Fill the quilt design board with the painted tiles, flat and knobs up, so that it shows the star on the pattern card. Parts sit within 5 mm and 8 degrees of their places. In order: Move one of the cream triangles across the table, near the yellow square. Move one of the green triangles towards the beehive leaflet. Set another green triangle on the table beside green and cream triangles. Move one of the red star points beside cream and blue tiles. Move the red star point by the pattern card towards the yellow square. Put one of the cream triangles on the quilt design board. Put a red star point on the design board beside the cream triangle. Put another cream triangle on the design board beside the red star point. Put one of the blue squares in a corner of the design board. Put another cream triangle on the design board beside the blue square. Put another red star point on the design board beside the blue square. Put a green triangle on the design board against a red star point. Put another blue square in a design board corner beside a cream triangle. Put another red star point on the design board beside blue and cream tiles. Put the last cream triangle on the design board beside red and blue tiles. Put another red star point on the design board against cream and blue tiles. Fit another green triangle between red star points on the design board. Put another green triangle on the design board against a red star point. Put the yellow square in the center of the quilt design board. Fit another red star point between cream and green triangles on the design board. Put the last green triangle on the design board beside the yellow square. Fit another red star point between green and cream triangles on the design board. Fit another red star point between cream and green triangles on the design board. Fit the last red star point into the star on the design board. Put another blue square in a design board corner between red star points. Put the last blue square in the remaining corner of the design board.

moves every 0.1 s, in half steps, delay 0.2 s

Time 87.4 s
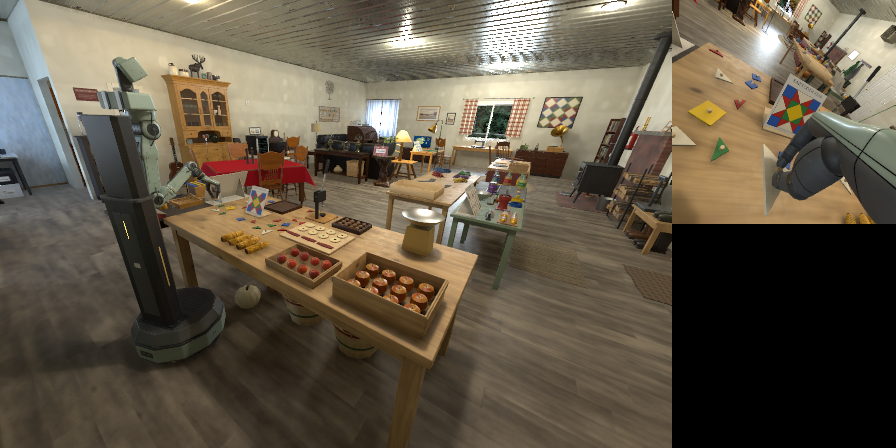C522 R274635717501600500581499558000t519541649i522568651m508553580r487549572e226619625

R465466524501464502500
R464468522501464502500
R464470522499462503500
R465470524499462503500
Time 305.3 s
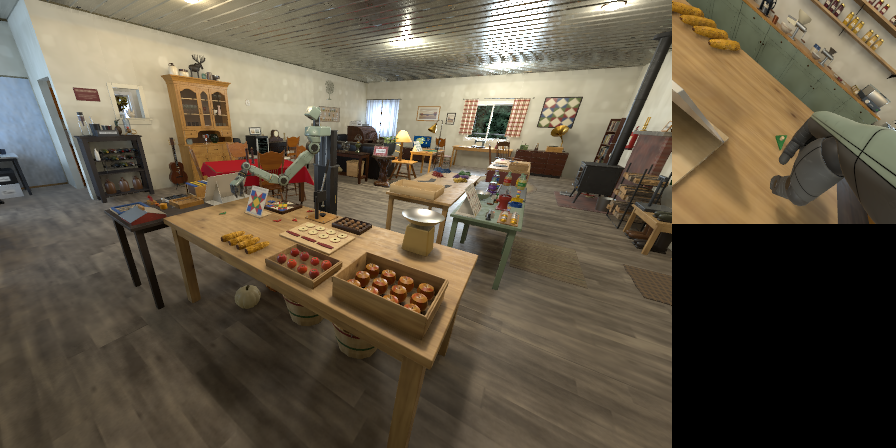C522 R296655780499600500449499414010t520535648i521577650m508552589r486548579e382630835

B534500500
R497508493 B540500500
B538500500
B528500500
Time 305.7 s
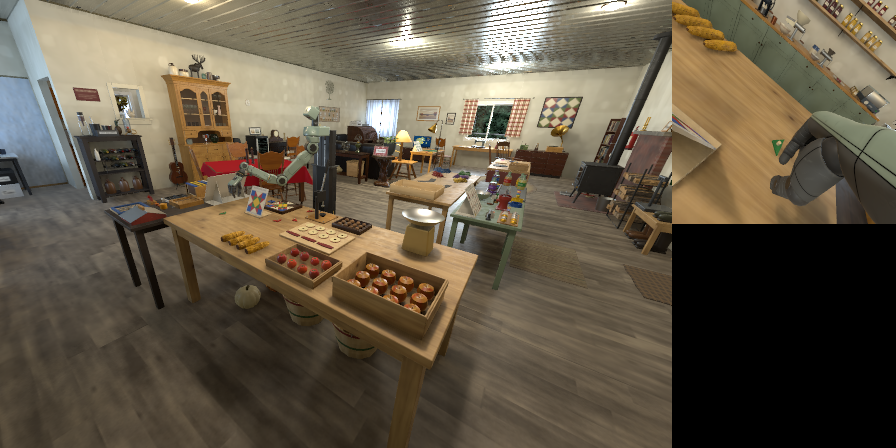C522 R290654772499600499449499414010t520535648i521577650m508552589r486548579e375630825

B513500500
hold
hold
hold
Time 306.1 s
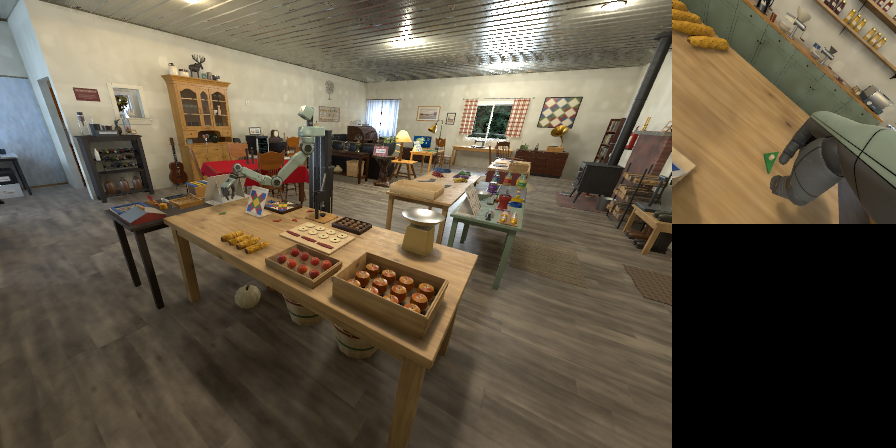C522 R284655763499600500449500414010t520535648i521577650m508552589r486548579e371630819

hold
R487512481
R477522467
R463532451
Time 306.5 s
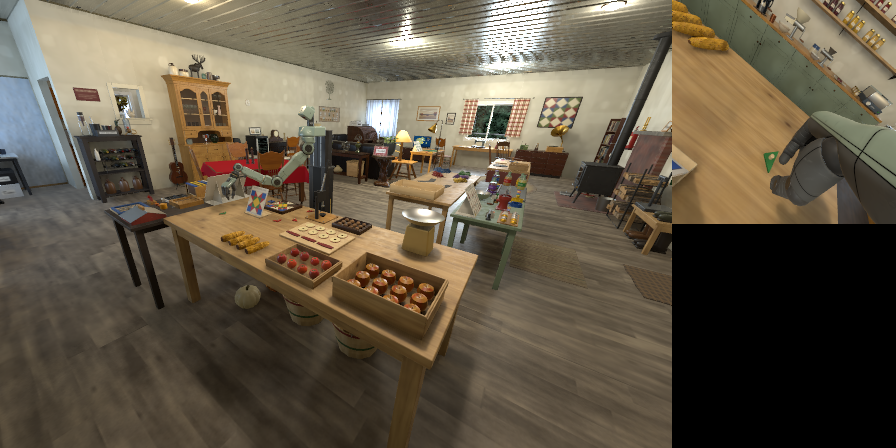C522 R284655763499600500449499414010t520535648i521577650m508552589r486548579e370630818

R456540441
R460546443
R467546455
R482540475
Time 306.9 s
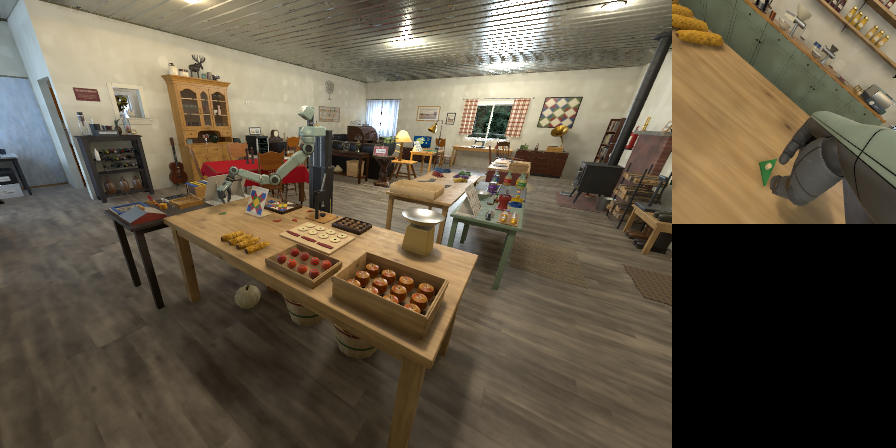C522 R276663752500600500449500414010t520535648i521577650m508552589r486548579e364621812

R494534492
R500522500
hold
hold
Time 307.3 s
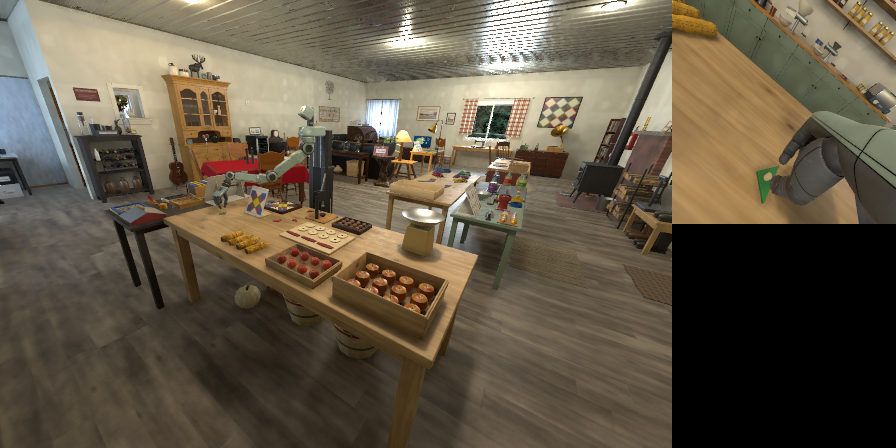C522 R272671748500600500449500414010t520535648i521577650m508552589r486548579e363618810

hold
R501518497
R501534497
R501536497
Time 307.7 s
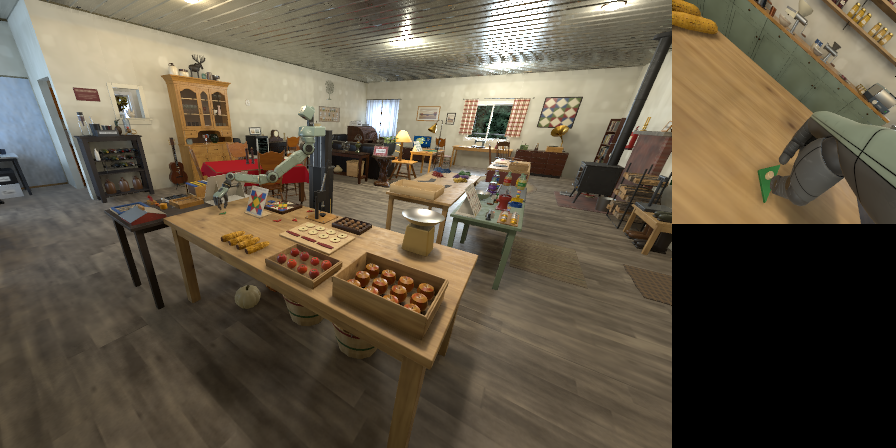C522 R272672748499600499449499414010t520535648i521577650m508552589r486548579e363618810

R500526500
R502514499
hold
hold
